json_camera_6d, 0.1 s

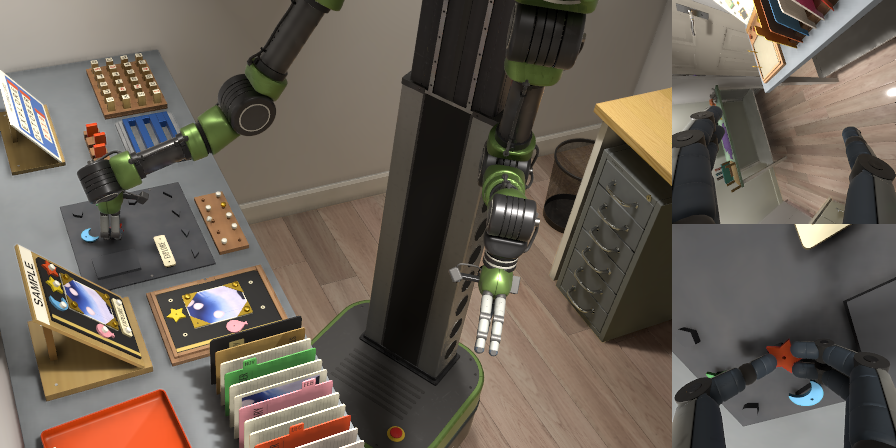R -509 12 2039, -8 68 73, 3 74 -68, 13, tips 0 -16 129, 12 15 131, -12 15 130. L 260 215 1559, -21 97 -11, 7 13 99, 126, tips 0 75 145, 12 -74 147, -12 -74 147. Base. Camera 1434, 8 -73 -68
{"right": {"position": [-0.509, 0.012, 2.039], "rotation": [0.996, 0.027, 0.080, 0.034, 0.735, -0.677], "gripper": 0.013, "thumb": [0.000, -0.016, 0.129], "index": [0.012, 0.015, 0.131], "middle": [-0.012, 0.015, 0.130]}, "left": {"position": [0.260, 0.215, 1.559], "rotation": [-0.976, -0.195, 0.099, 0.074, 0.130, 0.989], "gripper": 0.126, "thumb": [0.000, 0.075, 0.145], "index": [0.012, -0.074, 0.147], "middle": [-0.012, -0.074, 0.147]}, "base": [0.000, 0.000, 0.000]}

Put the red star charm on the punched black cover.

{"right": {"position": [-0.510, 0.009, 2.036], "rotation": [0.996, 0.027, 0.080, 0.034, 0.736, -0.677], "gripper": 0.010, "thumb": [0.000, -0.014, 0.129], "index": [0.012, 0.013, 0.129], "middle": [-0.012, 0.014, 0.130]}, "left": {"position": [0.260, 0.215, 1.559], "rotation": [-0.976, -0.195, 0.098, 0.074, 0.130, 0.989], "gripper": 0.126, "thumb": [0.000, 0.075, 0.145], "index": [0.012, -0.074, 0.147], "middle": [-0.012, -0.074, 0.147]}, "base": [0.000, 0.000, 0.000]}
